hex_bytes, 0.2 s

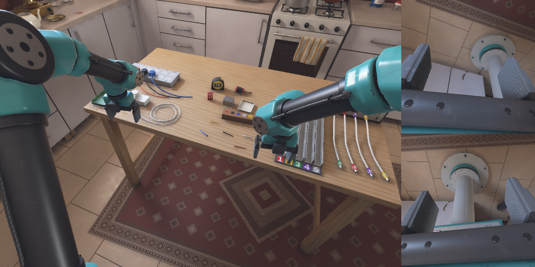R 230 545 430, 0 100 0, 98 0 -18, 94. L -298 561 634, 0 100 0, 98 0 -18, 94. Camera 702, 0 72 69, 100 0 0

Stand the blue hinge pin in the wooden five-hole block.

8008008008008008000008008008008008008005C9
